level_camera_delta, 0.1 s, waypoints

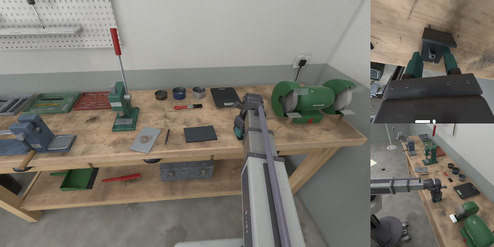R 286 600 590, 0 100 0, 87 0 49, 47. Base. Camera 629, 0 68 73, 100 0 0

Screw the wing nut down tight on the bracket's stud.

R500500501500500500460 B500500500
